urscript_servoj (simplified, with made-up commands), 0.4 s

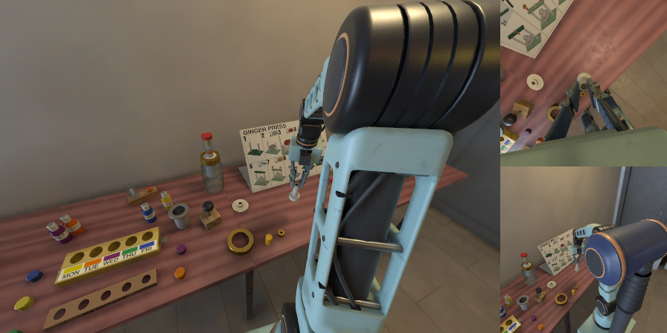R joints 16 11 -8 108 1 55 2, 449 -178 1124, 9 -5 -99, -44 -90 0, 19. Torso joints 423. Base. Camera 4 114 1574, 78 -19 -60, -24 -97 0
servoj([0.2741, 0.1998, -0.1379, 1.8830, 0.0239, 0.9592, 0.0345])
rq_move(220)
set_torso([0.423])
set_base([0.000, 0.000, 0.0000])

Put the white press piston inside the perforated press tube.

servoj([0.2742, 0.2006, -0.1379, 1.8822, 0.0239, 0.9595, 0.0347])
rq_move(228)
set_base([0.005, -0.057, 0.0005])
